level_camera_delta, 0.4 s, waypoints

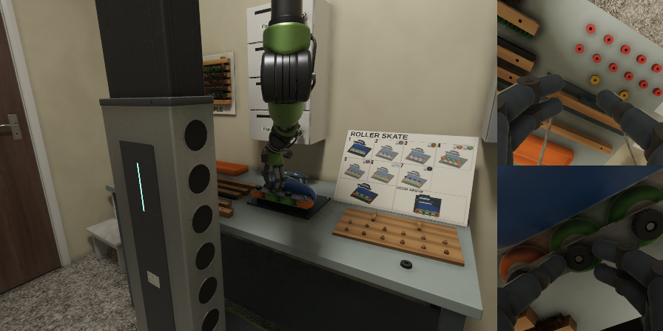R 81 340 946, 0 100 -1, 54 -1 -84, 23, tips 0 -21 145, 12 19 146, -12 19 146. L -422 148 1176, 0 100 0, -98 0 20, 28, tips 0 23 146, 12 -22 146, -12 -22 146. Base. Camera 426, -1 26 97, 100 3 0

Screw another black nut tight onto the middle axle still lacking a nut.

R499500501501384501501t500501500i500500500m500500500 L500500500500500500501t500500500i500500500m500500500
